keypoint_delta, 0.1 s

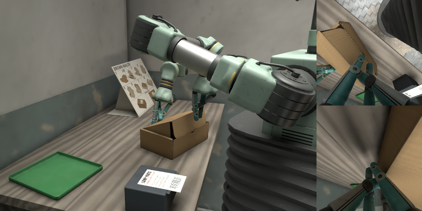R -7 398 1082, -26 91 -31, 39 -19 -90, 25, tips 0 37 126, 7 8 154, -12 6 155. L 162 314 924, -7 100 6, 75 9 -65, 32, tips 0 -34 129, 15 -14 156, -15 -8 156. Base. Camera 1286, 0 29 96, 100 0 0

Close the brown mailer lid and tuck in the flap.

R500500500498501504501499496t500500500i505504501m495503501 L486473518494500506501500499t500501500i501500500m499499500 B500500500
